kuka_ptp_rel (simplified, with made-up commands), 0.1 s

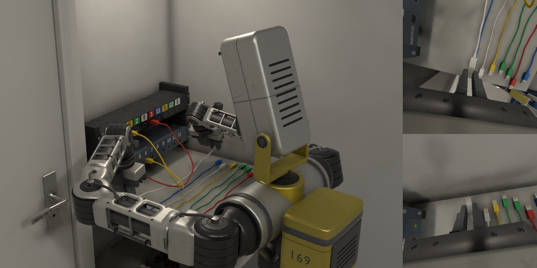R joints 75 43 -61 65 30 -103 88, 577 -475 70, 13 -64 -76, -98 -19 -1, 13. L joints 92 12 -83 71 92 -88 -22, 519 -3 74, 4 -17 -98, -99 -16 -2, 10. Torso joints 324. Base. Camera -525 983 832, 58 -73 -37, -78 -63 0

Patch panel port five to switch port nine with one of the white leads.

R: PTP_REL {A1 -1.49, A2 4.95, A3 1.45, A4 8.28, A5 2.30, A6 -1.73, A7 -0.26}
R: GRIP(0.0)
L: PTP_REL {A1 1.69, A2 0.96, A3 -0.19, A4 4.90, A5 1.91, A6 -0.63, A7 3.52}
L: GRIP(0.4)
